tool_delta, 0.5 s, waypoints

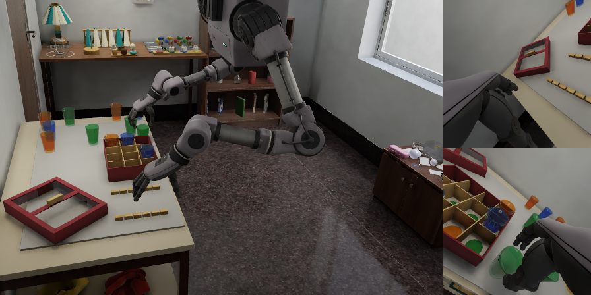R -307 760 1694, 0 100 1, -95 0 -30, 57, tips 15 11 124, 24 82 125, 5 83 126, -11 40 66, -27 38 59. L -143 669 1011, 0 100 0, 100 0 3, 96, tips 15 12 123, 26 -105 124, 5 -106 125, -16 -106 122, -40 -102 103. Base. Camera 862, 3 45 89, 100 -6 0

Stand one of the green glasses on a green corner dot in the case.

R501500516500500500494t500502500i500497500m500492500r500500499l500500499 L500500500500500499500 B500500500
